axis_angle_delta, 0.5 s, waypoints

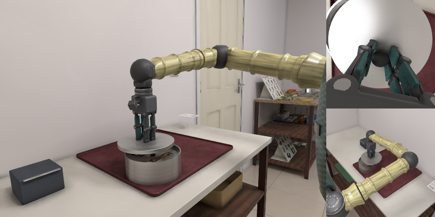R 718 21 133, 1 -1 -100, 95 -31 1, 29. Base. Camera 325 672 361, 43 -89 -17, -90 -43 -4

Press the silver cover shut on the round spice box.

position: -3.3 1.0 -0.7; rotation: 0.15 0.99 0.05 0.5; gripper: 0.0
base: 0.0 0.0 0.0
